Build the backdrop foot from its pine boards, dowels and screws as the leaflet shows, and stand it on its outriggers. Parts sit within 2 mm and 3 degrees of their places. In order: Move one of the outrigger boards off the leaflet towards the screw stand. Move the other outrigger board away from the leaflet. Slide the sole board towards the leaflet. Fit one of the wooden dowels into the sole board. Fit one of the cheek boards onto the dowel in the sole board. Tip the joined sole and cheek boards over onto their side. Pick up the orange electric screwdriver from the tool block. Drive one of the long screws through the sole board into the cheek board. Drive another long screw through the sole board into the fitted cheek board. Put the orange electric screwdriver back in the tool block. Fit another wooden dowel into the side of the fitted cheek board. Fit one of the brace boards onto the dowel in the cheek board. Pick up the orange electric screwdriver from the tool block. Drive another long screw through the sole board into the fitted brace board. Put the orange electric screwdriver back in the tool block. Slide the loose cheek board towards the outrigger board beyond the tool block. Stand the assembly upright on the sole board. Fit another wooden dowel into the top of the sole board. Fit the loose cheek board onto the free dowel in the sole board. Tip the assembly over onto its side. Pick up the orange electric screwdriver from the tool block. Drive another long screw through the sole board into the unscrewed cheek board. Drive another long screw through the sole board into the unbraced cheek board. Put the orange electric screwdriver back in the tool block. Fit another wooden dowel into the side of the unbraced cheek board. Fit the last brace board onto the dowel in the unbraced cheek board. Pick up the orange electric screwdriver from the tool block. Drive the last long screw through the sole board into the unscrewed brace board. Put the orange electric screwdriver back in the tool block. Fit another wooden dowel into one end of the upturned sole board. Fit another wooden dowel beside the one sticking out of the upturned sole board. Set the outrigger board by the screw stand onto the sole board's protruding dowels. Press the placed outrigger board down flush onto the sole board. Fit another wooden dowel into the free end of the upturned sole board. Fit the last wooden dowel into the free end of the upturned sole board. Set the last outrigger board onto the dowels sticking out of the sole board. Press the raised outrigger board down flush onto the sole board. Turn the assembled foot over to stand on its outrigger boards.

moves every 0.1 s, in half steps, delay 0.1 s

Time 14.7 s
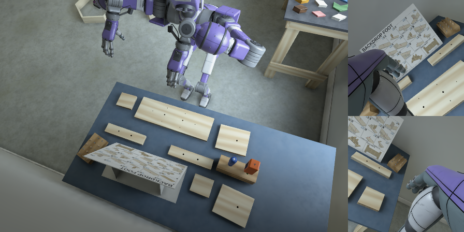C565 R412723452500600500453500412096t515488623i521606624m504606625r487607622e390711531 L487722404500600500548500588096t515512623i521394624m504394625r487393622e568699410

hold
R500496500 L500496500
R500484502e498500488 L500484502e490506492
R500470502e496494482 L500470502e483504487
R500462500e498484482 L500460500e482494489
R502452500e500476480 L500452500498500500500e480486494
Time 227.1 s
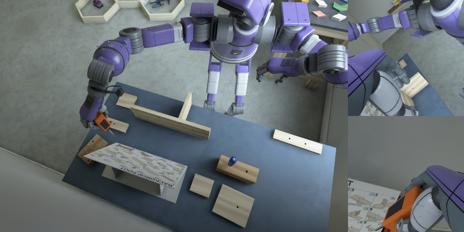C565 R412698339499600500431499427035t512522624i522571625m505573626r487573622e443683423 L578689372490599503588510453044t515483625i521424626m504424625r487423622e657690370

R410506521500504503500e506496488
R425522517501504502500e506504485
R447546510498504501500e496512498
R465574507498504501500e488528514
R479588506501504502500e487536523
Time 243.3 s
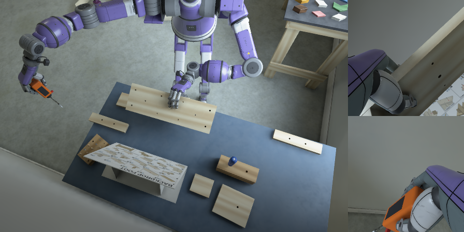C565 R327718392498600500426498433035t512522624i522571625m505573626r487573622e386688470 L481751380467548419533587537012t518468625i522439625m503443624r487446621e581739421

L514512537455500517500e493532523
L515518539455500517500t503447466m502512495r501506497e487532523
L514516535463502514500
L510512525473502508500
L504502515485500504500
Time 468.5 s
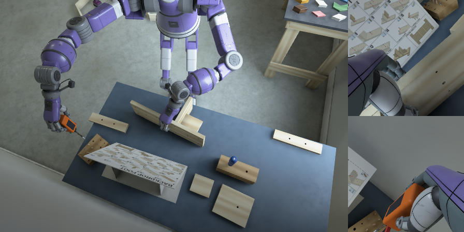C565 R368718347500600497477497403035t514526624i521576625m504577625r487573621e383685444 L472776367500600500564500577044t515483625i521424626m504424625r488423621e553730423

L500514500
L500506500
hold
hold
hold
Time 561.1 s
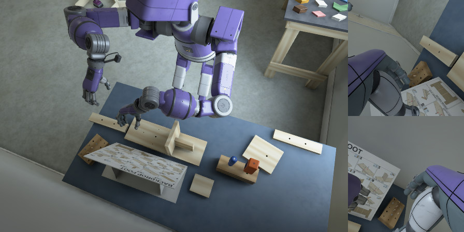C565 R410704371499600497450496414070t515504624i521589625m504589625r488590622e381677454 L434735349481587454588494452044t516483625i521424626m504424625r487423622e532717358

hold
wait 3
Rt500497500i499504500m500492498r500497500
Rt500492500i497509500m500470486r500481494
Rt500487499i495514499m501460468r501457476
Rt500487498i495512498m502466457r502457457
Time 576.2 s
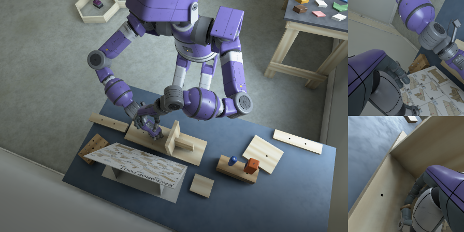C565 R453796353494596474588493453001t518534606i519556608m507545562r490543556e393721429 L457720340481587454588494452044t516483625i521424626m504424625r487423622e550711355

R500474500t500494501i499510500m500499506r500499505
R500462500t500497500i499507500m500498507r500499505
R500456500m500499507r500499505
R500464500m500500506r500499505
R502476501r500499504
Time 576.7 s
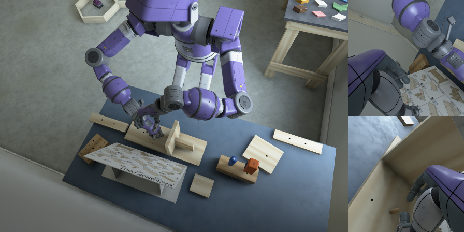C565 R453788353494596473588493453011t518528607i518565608m507543570r490542561e391718430 L457720340481587454588494452044t516483625i521424626m504424625r487423622e550711355

R500488500r500499503
Rm500500501
hold
hold
R493486502
R488468505
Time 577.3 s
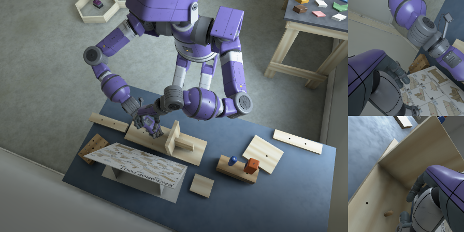C565 R453785353494596474588493453011t518529607i518565608m507543574r490540566e391716430 L457720340481587454588494452044t516483625i521424626m504424625r487423622e550711355

R478446510
R470428514e476454525
R464414514
R464414514
R461410515
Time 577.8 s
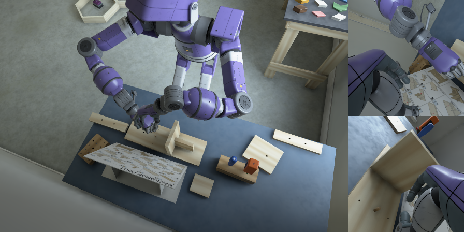C565 R445766356494596473588493453011t518529607i518565608m507543574r490540566e384705439 L457720340481587454588494452044t516483625i521424626m504424625r487423622e550711355

R461410515
R463414516
R463412516e487460534
R464414514
R467422511
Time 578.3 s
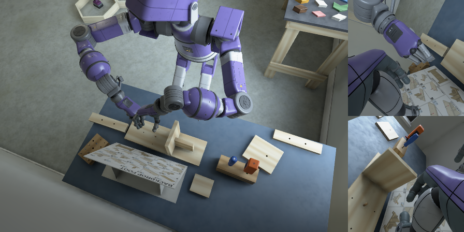C565 R436744360494596473588493453011t518529607i518565608m507543574r490540566e381697447 L457720340481587454588494452044t516483625i521424626m504424625r487423622e550711355

R474440509
R484462507
R490480502
hold
hold
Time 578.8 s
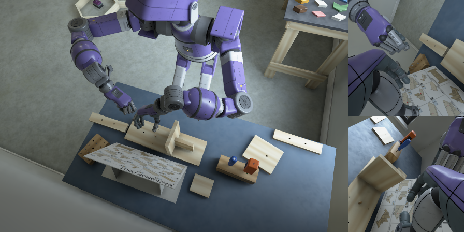C565 R430729363494596473588493453011t518529607i518565608m507543574r490540566e380692451 L457720340481587454588494452044t516483625i521424626m504424625r487423622e550711355

hold
B500501500
B500503500
B499506500
B498509500
B498512500
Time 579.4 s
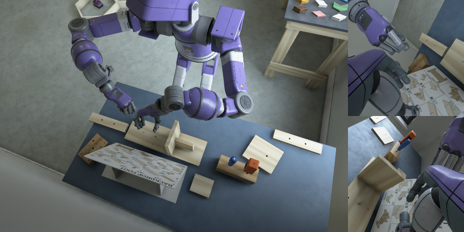C565 R431730362494596474588493453011t518529607i518565608m507543574r490540566e381692450 L458720339481587454588494452044t516483625i521424626m504424625r487423622e551711355

B498515500
B497517500
B496520500
B496522500
B496525501
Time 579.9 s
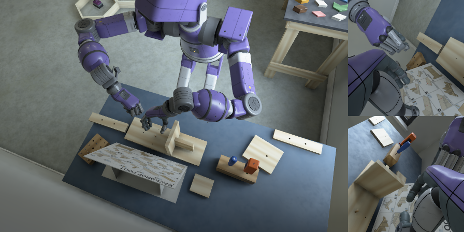C565 R440730360494596474588493453011t518529607i518565608m507543574r490540566e389692448 L467720337481587454588494452044t516483625i521424626m504424625r487423622e559711353

B495527501
B495529500
B495531500
B495533500
B494534500
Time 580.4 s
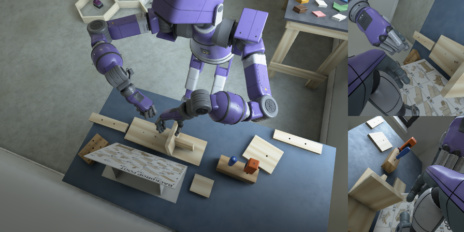C565 R457730356494596474588493454011t518529607i518565608m507543574r490540566e408692444 L484720333481587454588494452044t516483625i521424626m504424625r487423622e579711349

B494535500
B494536501
B494538501
B493538500
B493538500
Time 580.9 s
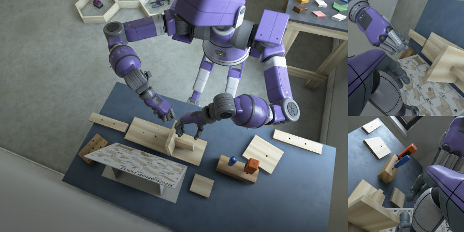C565 R477730351494596474588493454011t518529607i518565608m507543574r490540566e429692439 L504720328481587454588494453044t516483625i521424626m504424625r487423622e599711344

B493539500
B494539500
B494538500
B494538501
R499500502 B493538501
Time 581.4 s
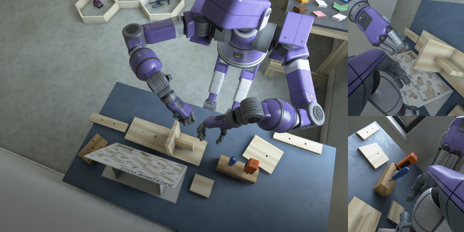C565 R496730347494596474588493454011t518529607i518565608m507543574r490540566e445692435 L524720324481587454588494453044t516483625i521424626m504424625r487423622e616711340

B494536500
B494535500
B494533500
B494532500
B495531500
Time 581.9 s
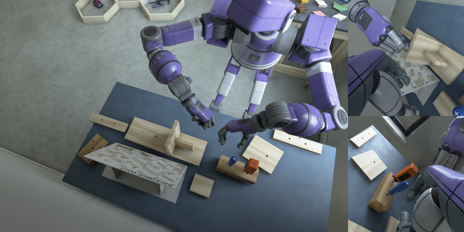C565 R516730342494596474588493454011t518529607i518565608m507543574r490540566e465692430 L543720319481587454588494453044t516483625i521424626m504424625r487423622e636711336

B495528501
B496527501
B496524500
B496522500
B497519500
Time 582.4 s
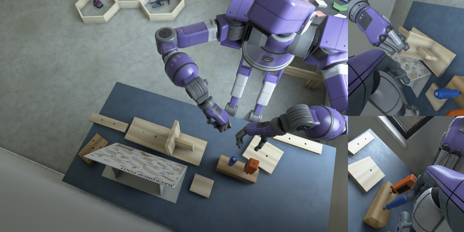C565 R532730339494596474588493454011t518529607i518565608m507543574r490540566e481692426 L559720316481587454588494453044t516483625i521424626m504424625r487423622e651711332

B497516500
B498513500
B498510500
B499508500
B499505500
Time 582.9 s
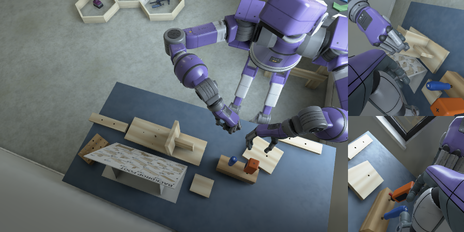C565 R540730337494596474588493454011t518529607i518565608m507543574r490540566e490692424 L568720314481587454588494453044t516483625i521424626m504424625r487423622e660711330

hold
hold
hold
Rt500499501i500501502m500500501
Rt500493509i499509511m499501512r500499505
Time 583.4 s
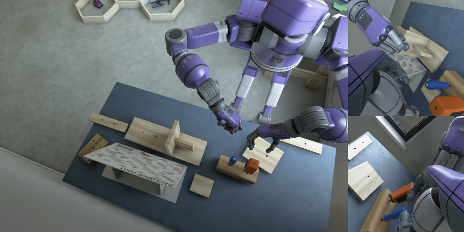C565 R541730337494596474588493454011t518529607i518565608m507543574r490540566e490692424 L568720314481587454588494453044t516483625i521424626m504424625r487423622e661711330

Rt501479516i500524517m498510532r499500525
Rt499467515i502532513m498539546r498527550
Rt499468507i504526505m498559537r497555550
Rt498481501m500545518r498564528
Rt498491499i502507499m500528503r500537506
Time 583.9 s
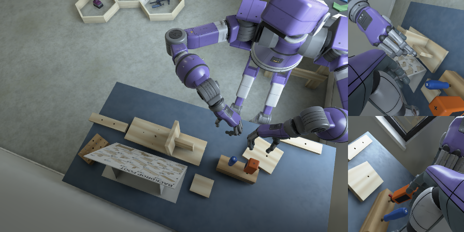C565 R541730337494596474588493454076t517497624i519599625m504578623r488563617e490692424 L568720314481587454588494453044t516483625i521424626m504424625r487423622e661711330

Rm500511499r500518498
Rr500507498
Rt500503501i500494501m500498500r500500499 L502500501t499501500i500499500m500499500r500499500
R504506501t500508501i500488501m500491500r500492500 L511506509501500498500t499507500i500493500m500493500r500493500
R510512501500500497500t500513501i500485501m500487500r500488500 L521514518504502498500t500512500i500488500m500488500r500488500
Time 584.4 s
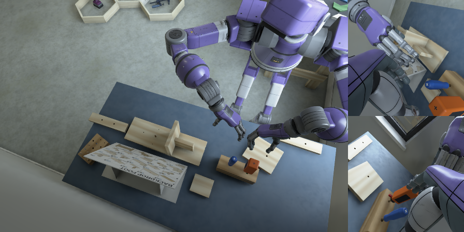C565 R541730337494596474588493454096t515489624i521601625m504604625r488603622e490692424 L569720314481587454588494453045t515483625i521424626m504423626r487423622e662711330

R518524500499502492500t500513500i500488500m500488500r500488500 L539526534507502498500t500516500i500484500m500484500r500484500
R524534500499502489500t500511500i500488500m500488500r500489500 L556538548510502495500t500517500i500483500m500483500r500483500
R531542500500502487500t500512500i500488500m500488500r500488500 L565544556511504493500t500517498i500483498m500482499r500483500
R538548501499504486500t500513500i500494500m500488500r500488500 L568544559514504493500t500512498i500488498r500487499
R538554501499504483500i500495500m500495500r500494500 L569548551514504493500
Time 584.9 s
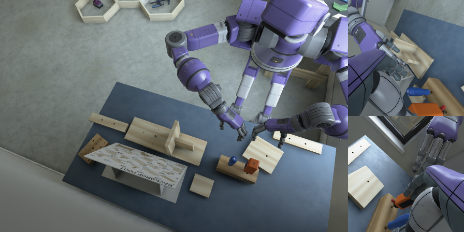C565 R548739337502596473587485452058t515509624i521580625m504584625r488584622e490698424 L583729326483591461587494450094t515507624i521398625m504398625r487397622e677718335

R538554501499502483500t500503500i500497500m500495500r500495500 L568554537514504493500
R541556501499502483500t500502500e504526493 L570564520515506492500
R541554501499504483500t500510498i500494499m500496499 L567568502515506492500m500499501
R538552501499504486500t499500500i500499500m500499500 L566570494515504492500
R538554501500504484500t500507499i500495500m500497500 L567574489515504492500
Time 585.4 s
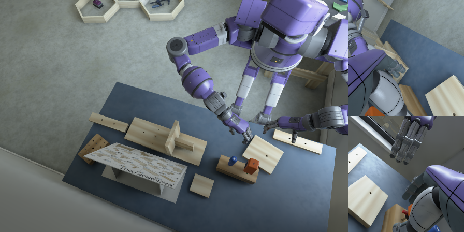C565 R560754337517595472581471450040t515520624i521574625m504576625r488577622e492706422 L602746333488596474584496446096t515512623i521394624m504394625r487393621e696722345

R538554501499502483500t500496501i500502501m500500501 L567574486515504492500
R538554501499502483500 L564574484514504493500
R538554501499504483500m500501500 L556568472514506493500
R541556501497504485500 L548566457514506493500e500508506
R537554500499504486500 L534560439512504492500e478512489
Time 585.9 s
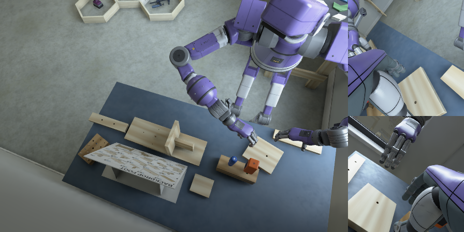C565 R570767337529591471575459448043t515518624i521576626m504576626r488577622e494716420 L618764329493599486581498442096t515512623i521394624m504393626r487393621e704723352

R534552500499502486500 L521556423512502492500e457520476
R527552502499502489500 L515554418511504493500
R518548500499502492500 L512552421510504495500
R511538499 L508552441507502495500
R504532501 L504552464
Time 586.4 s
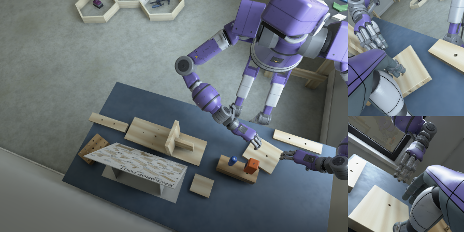C565 R579782337539587469568450447044t515517625i521576626m504576625r488577622e501732420 L625782308499600500579501438096t515512623i521394624m504393626r487393621e689729345

R502522501 L503540481
R500516500 L501528493498500499500
L500514500
hold
L500500500
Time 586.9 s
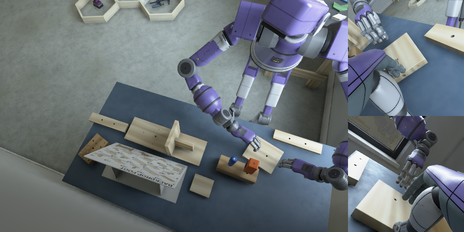C565 R579787337539587469568450447044t515517625i521576626m504576625r488577622e503735421 L625790305500600500579500438096t515512623i521394624m504393626r487393621e685732344

hold
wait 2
R502506501 L500506500
R502514501 L500512500
R502522501 L500520500
R503528500 L500526500
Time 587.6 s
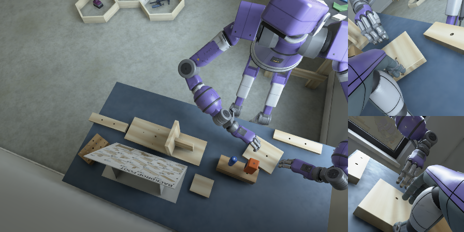C565 R580788337539587469568450447044t515517625i521576626m504576625r488577622e503736421 L625792305500600500579500438096t515512623i521394624m504393626r487393621e685732344

R503528497 L499526502
R505522497 L497522503
R510512495e509506489 L493516505
R509504492e506500487 L492508506
R508500491e505500488 L493502505
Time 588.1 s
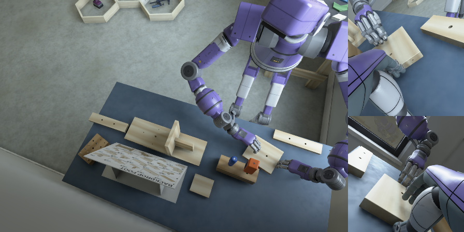C565 R581794336539587469568450447045t515516625i521576626m504576625r488577622e507741421 L624797305500600500579500438096t515512623i521394624m504395626r487393621e683735345

R507500495e504502493 L495502503
Rt499503500e503502497 Lm500497499
R504502498 L497502503m500496499
Rt499505500 L497502503m500495498
Lm500494498r500499500
Rt499506500 Lm500493498
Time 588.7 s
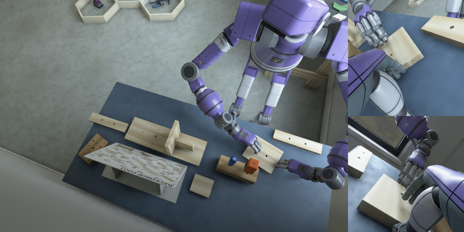C565 R582794336539587470569451446047t515514625i521576626m504576625r488577622e507740420 L624797306499600500579500439096t515512623i521394624m504397626r487394621e683735345

R505494497500498500500t499506499
R507484495502498501500t499507499 Lm501492499
R508474494503500503500e485458469
R511466493505500504500t500510499e480438456 L499500502m501491499
R513458490505500507500t501511499e483422443 L500500500
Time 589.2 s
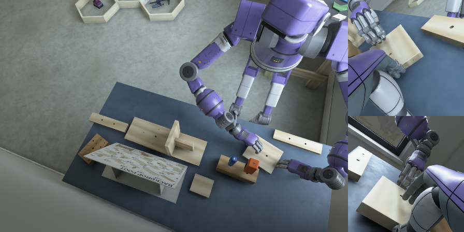C565 R583789335536589472570454445049t514512624i521576626m504576625r488577622e504732414 L624797306500600500579500439096t515512623i521394624m504396626r487393621e683735345

R516452487506500508500t501512499e488416440 Lm500491498
R522448487508500509500t501513499e499440455 L500500500m500490498
R527444484508500509500t502514499 L500500500m499490498
R530446478508500509500t502515499 L498500499m499489498
R534450476508500509500t502515499 L498500499m499489497
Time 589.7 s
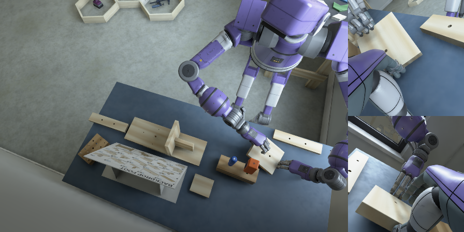C565 R586777332528594478574465442048t514513624i521576626m504576625r488577622e503719404 L626798305500600500579500439096t515512623i521394624m504396626r487393622e683734345

R538454472508500509500t502516498 L501500498m500488497
R542458470508500509500 L503498497
R543464468508500509500t501516498 L503498497m500488497
R546468465508498509500 L501500496
R550474464507498511500 L501500496m500489497
